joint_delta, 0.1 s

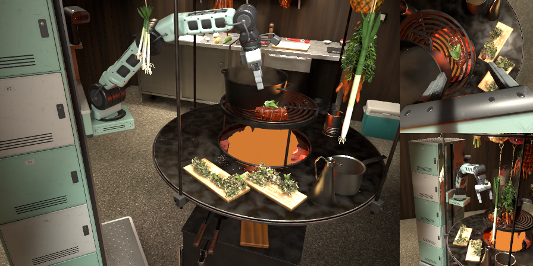R joints 58 39 28 45 -9 82 -7, 698 -566 376, 30 -6 -95, -50 -86 -10, 90. Torso joints 811. Camera 54 -1527 776, 35 81 -48, 92 -39 1

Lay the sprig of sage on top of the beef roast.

done
